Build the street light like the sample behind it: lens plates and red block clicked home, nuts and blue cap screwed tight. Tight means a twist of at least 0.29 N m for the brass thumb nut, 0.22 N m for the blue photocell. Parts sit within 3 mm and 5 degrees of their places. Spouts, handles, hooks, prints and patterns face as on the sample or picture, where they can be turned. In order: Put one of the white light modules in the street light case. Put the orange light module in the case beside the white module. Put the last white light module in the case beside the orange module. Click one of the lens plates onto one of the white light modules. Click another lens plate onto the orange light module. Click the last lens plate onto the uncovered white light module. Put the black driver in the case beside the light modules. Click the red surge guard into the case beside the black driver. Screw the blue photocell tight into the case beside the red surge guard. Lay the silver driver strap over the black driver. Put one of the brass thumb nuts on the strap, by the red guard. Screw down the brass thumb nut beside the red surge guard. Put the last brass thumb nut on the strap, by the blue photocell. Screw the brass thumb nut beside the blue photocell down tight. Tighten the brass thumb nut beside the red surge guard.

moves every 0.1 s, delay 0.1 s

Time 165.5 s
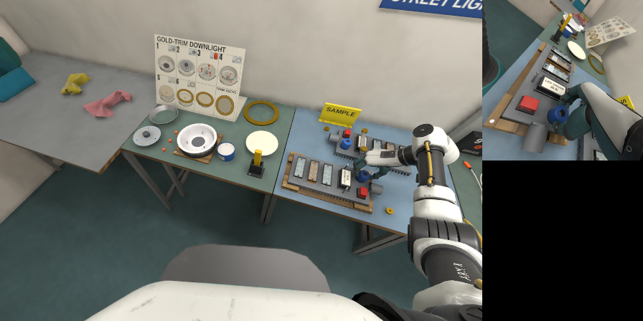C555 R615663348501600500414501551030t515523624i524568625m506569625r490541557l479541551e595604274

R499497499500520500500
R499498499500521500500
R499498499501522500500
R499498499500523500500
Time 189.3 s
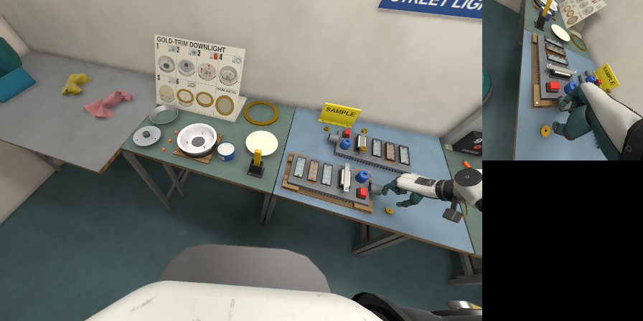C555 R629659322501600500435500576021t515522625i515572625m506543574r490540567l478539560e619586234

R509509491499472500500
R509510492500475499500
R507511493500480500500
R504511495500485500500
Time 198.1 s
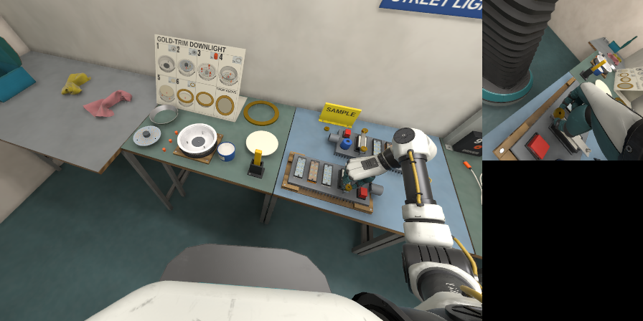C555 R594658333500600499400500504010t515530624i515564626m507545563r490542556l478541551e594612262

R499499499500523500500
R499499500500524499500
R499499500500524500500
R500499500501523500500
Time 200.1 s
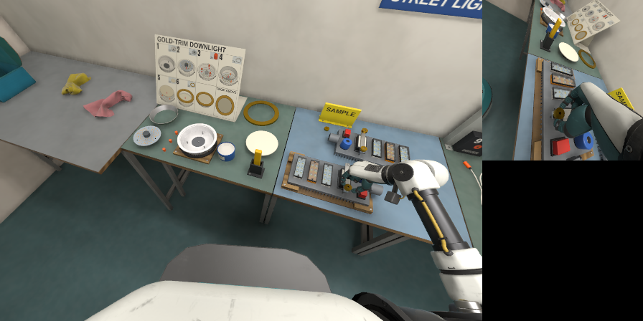C555 R594658333499600500433500575014t514526624i515567626m507545563r490541556l478541551e603609238

Rt501498500m500499509r500499507l501498506
Rm500500506l500499503
Rm500501504r500500504l500500503
Rr500500502l500500502
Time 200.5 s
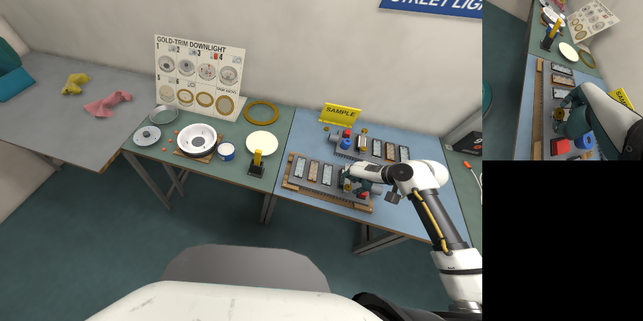C555 R594658333499600500433500575020t515522624i515571626m507543572r490540563l479540556e603609238

Rm500500502r500500502
hold
Rr500500501l501500501
R496498502
R492499506500500499500
R488499507
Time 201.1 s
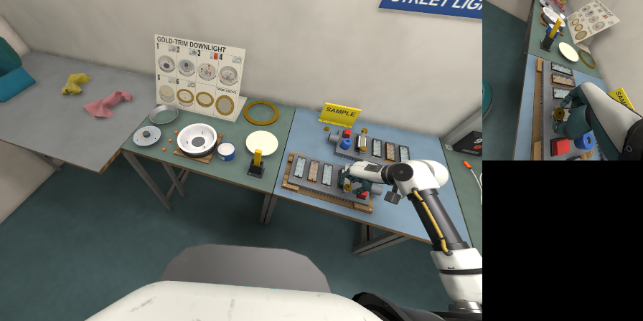C555 R593658334499600500433500575020t515522624i515571626m507543574r490540566l479540559e602610239

R486499503
R486499501
R486499502t502507499
R487499506t502510499
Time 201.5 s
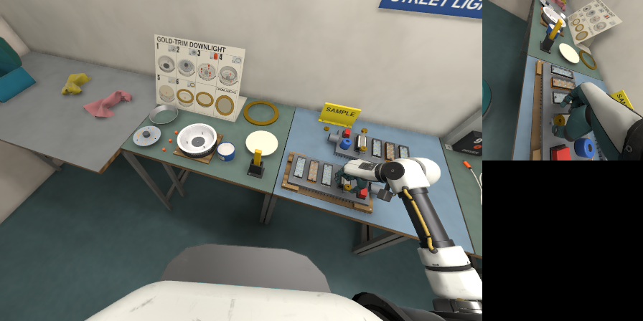C555 R590658335500600500433500575027t513515625i515571626m507543574r490540566l479540559e599613240

R489499510501500500500t502512499
R494499514t500514499
R499499515t497516498
R505499514t494512498
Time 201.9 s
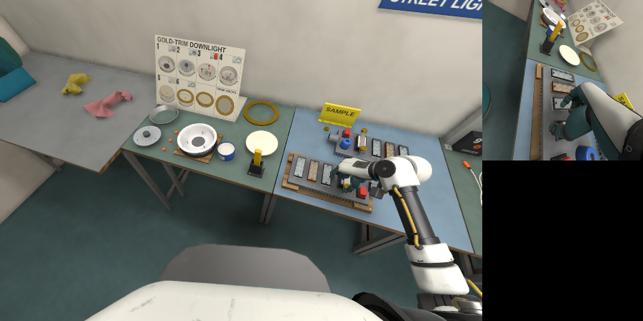C555 R586658338500600500434500575023t520519625i515571626m507543574r490540566l479540559e595617244

R510499510t493507498
R512499503t496499500
R512499498t499494501
R509498493t500492502
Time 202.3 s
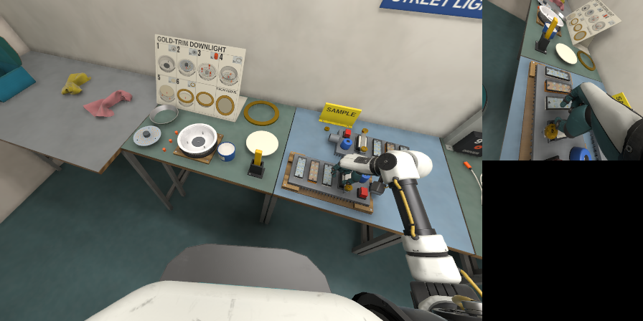C555 R589658341500600500434500575011t514531623i515571626m507543574r490540566l479540559e594616246

R506499489t501490502
R503500486t502487502
R498500485t504485502
R493500485499500500500t506485502
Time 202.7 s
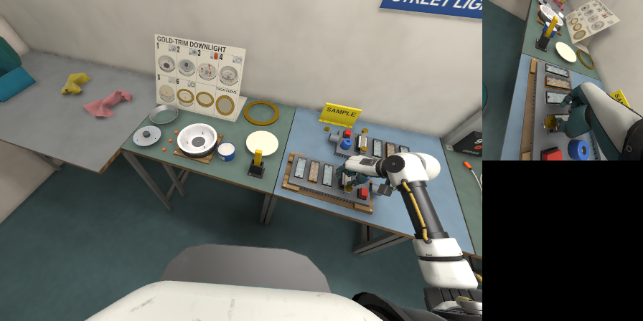C555 R593658338500600501433500575013t509529623i515571626m507543574r490540566l479540559e599613242

R488500487t510487502
R485500493t512495502
R485499500t509501501
R487499506t506504500
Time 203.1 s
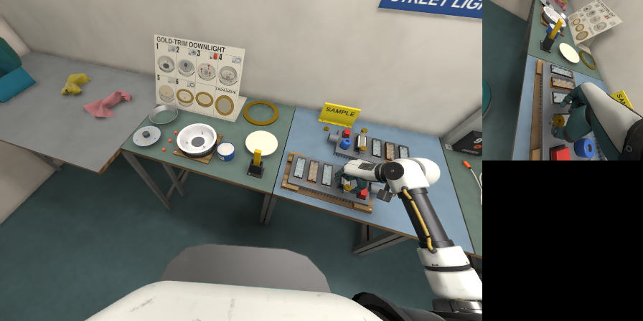C555 R589658335500600500433500574029t515513625i515571626m507543574r490540566l479540559e598613240

R491499510t500507499
R496499512t497508499
R501498512t495509499
R505498511t493510499
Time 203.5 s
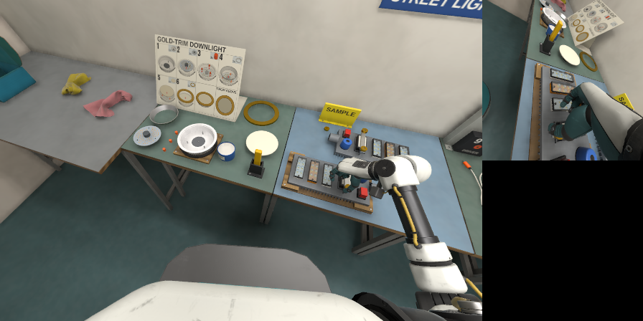C555 R586659338500600499433500575026t522516625i515571626m507543574r490540566l479540559e594617243

R510498510t491509499
R513499506t489504499
R514500500t489499500
R512500494t491495500
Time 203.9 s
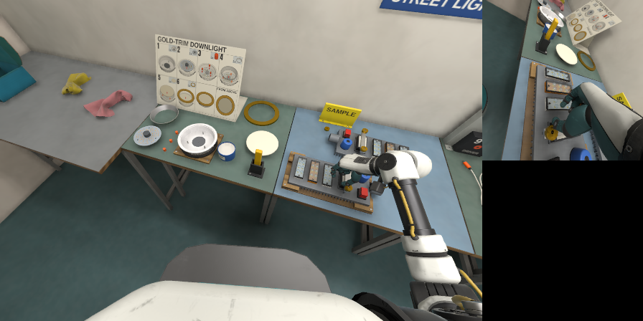C555 R589658341500600500434500575012t518530623i515571626m507543574r490540566l479540559e595616247

R508500489t494493501
R502499487t498493501
R497498486t501492501
R493499488t504492502
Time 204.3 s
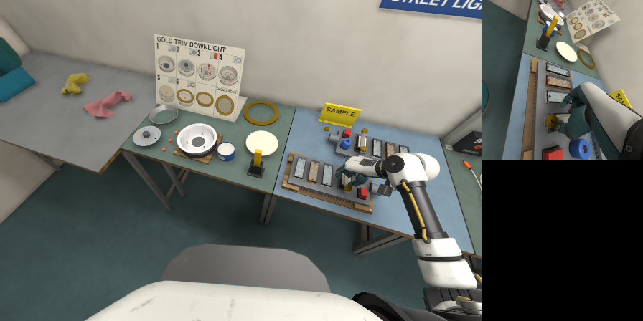C555 R592658338500600500433500575014t508528623i515571626m507543574r490540566l479540559e598614244

R489499491t508494502
R486499495t511498501
R484499500t513502501
R485499505t513507500
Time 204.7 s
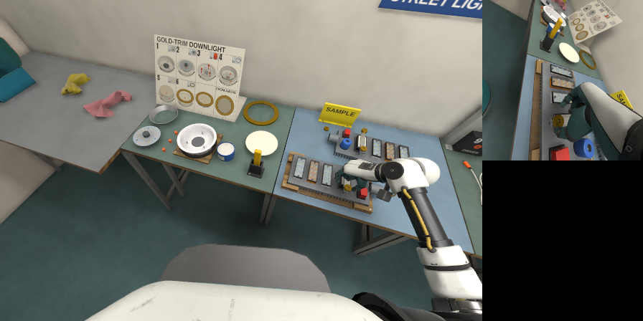C555 R589658335501600500433501574030t508513625i515571626m507543574r490540566l479540559e597614240

R488499510t510511500
R494499513t505514499
R500498514t500514498
R505498512t497512498
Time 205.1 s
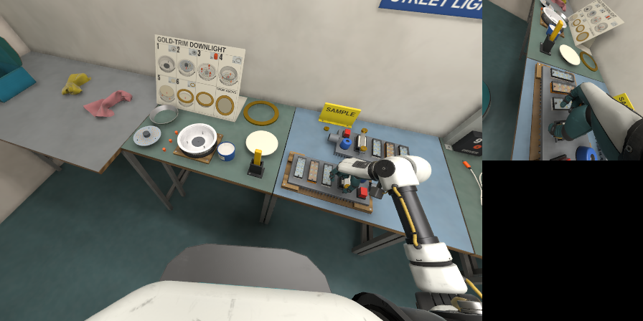C555 R586659338500600499433500575025t522517625i515571626m507543574r490540566l479540559e594617244

R510499509
R512499504t493502500
R512499499t493498501
R510499494t492494501
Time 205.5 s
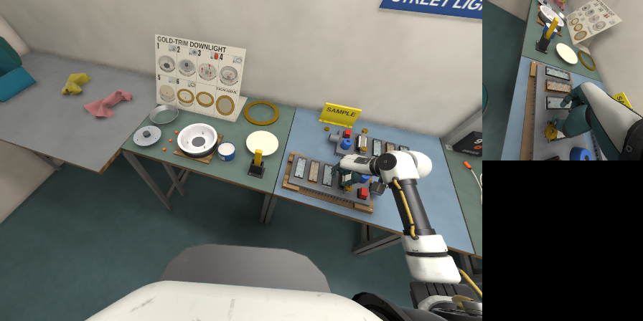C555 R589659341500600500433500575010t521532623i515571626m507543574r490540566l479540559e594616247

R507500489t494491501
R503500487t496488502
R498500485t499486503
R493499486t503485503
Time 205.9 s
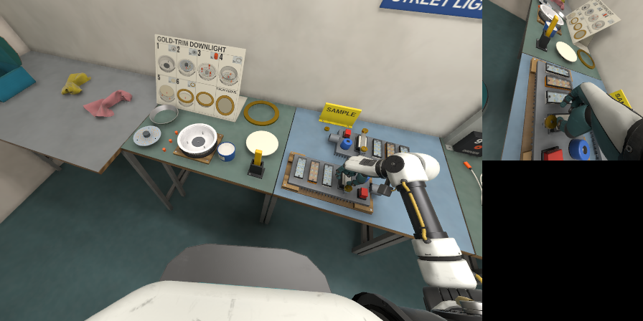C555 R593658338500600500433500575010t510533622i515571626m507543574r490540566l479540559e598614243

R489499488t508486503
R487500488t512491502
R491500487t512498501
R500499489t510503500
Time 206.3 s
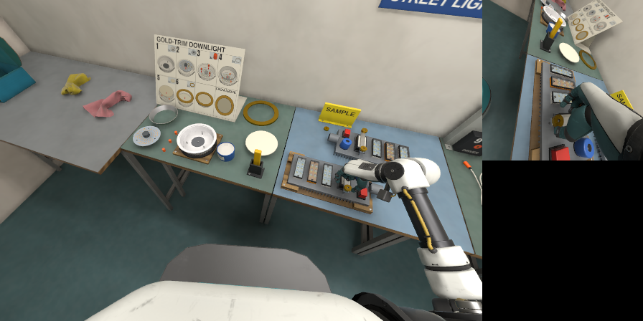C555 R590658335500600500433500574028t510514625i515571626m507543574r490540566l479540559e599613240

R512498498t502506499
R515499504t498507499
hold
Rt498503500
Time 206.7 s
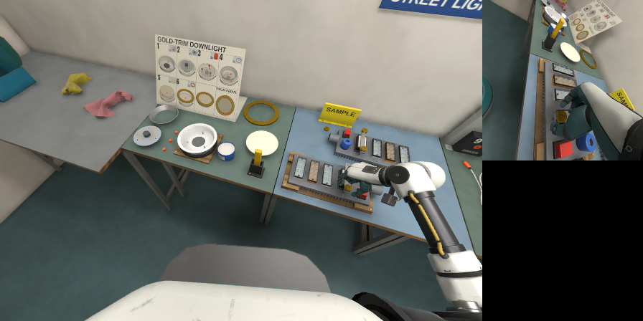C555 R594659333500600500433500575022t517520624i515571626m507543574r490540566l479540559e603610238

hold
hold
R499498499
hold
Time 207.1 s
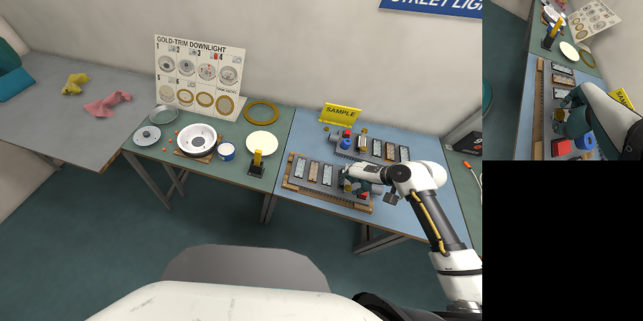C555 R594659333500600500433500575020t516522625i515571626m507543574r490540566l479540559e603610238

hold
hold
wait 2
R499499501
hold
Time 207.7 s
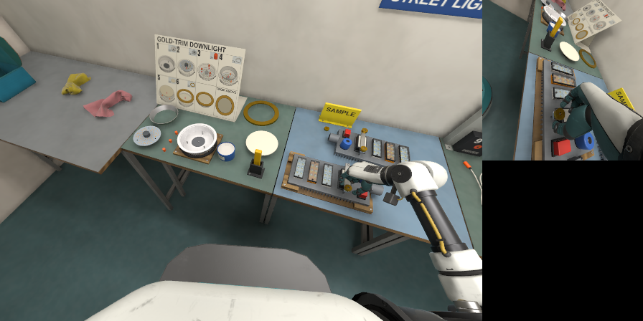C555 R594659333500600500433500575020t516522625i515571626m507543574r490540566l479540559e603610238

hold
R498499500
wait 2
R495498504
R491498508
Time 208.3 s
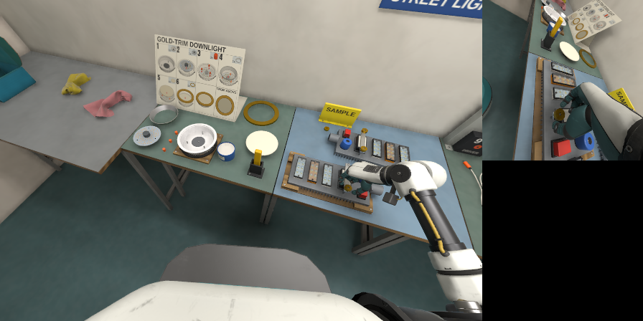C555 R594659333500600500433500575020t516522625i515571626m507543574r490540566l479540559e602610238

R487498506
R487498502
R486499501t500506499
R486499504t501509499
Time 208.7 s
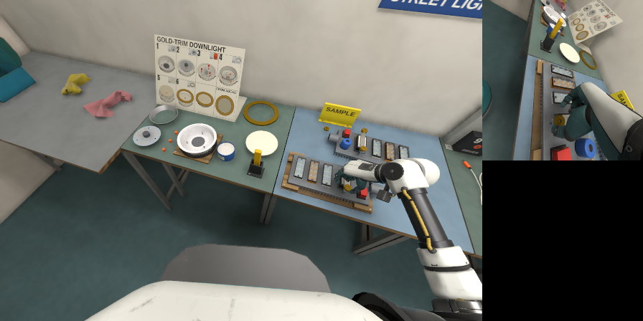C555 R590659335500600500433501575027t514515625i515571626m507543574r490540566l479540559e599613240

R488499509t502511499
R492498513t501514499
R497499515t498515498
R502499514t495514498
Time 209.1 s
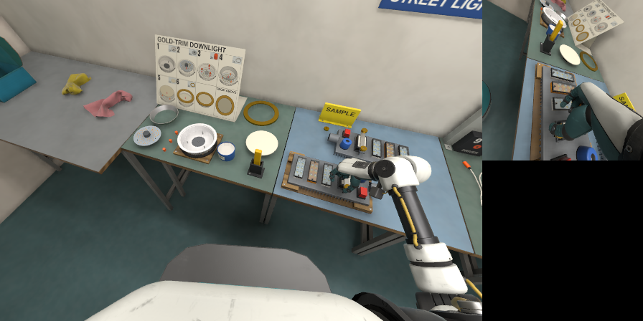C555 R586659338500600499434500575022t521520625i515571626m507543574r490540566l479540559e595617243

R508499511t493508498
R511499506t495501499
R512498501t499495501
R511498496t501492502
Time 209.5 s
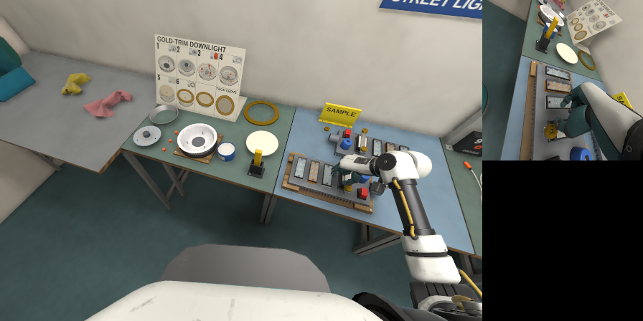C555 R590659341500600500433500575012t514530623i515571626m507543574r490540566l479540559e594616247

R508499491t501492502
R505500487t501490502
R500500485t503488502
R495500485t505487502
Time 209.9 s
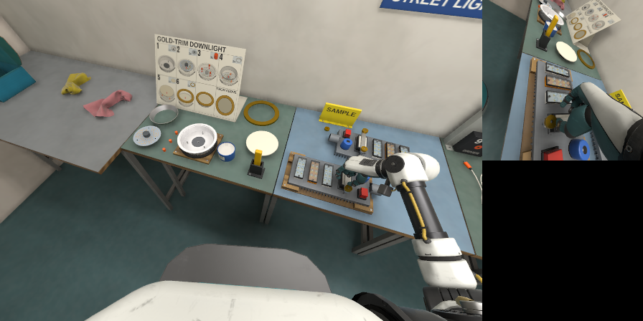C555 R593658338500600500433500574013t510529623i515571626m507543574r490540566l479540559e598614244

R490500487t508488502
R486500490t511494501
R484499497t511499500
R485499503t508503500
